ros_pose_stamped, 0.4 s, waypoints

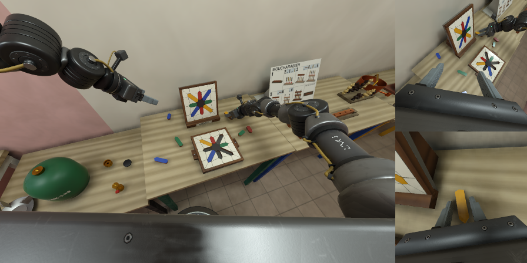R 768 -207 826, 52 39 -76, 59 -81 -1, 39. L 535 202 1155, 47 -43 -77, -67 -74 0, 80. Base. Head 1 53. Camera 124 1 1487, 60 1 -80, 2 -100 0
right_pose: {position: {x: 0.7682, y: -0.2072, z: 0.8255}, orientation: {x: -0.893, y: -0.292, z: -0.326, w: 0.110}}
right_gripper: {position: 0.0386}
left_pose: {position: {x: 0.5352, y: 0.2024, z: 1.1555}, orientation: {x: 0.877, y: -0.338, z: 0.318, w: 0.125}}
left_gripper: {position: 0.0799}
base: {forward: 0.0000, left: 0.0000, turn_left: 0.000}
head: {pan: 0.017, tilt: 0.933}

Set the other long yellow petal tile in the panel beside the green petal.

right_pose: {position: {x: 0.7685, y: -0.2070, z: 0.8252}, orientation: {x: -0.893, y: -0.291, z: -0.326, w: 0.109}}
right_gripper: {position: 0.0126}
left_pose: {position: {x: 0.5351, y: 0.2026, z: 1.1555}, orientation: {x: 0.877, y: -0.338, z: 0.318, w: 0.125}}
base: {forward: 0.0001, left: 0.0000, turn_left: 0.000}
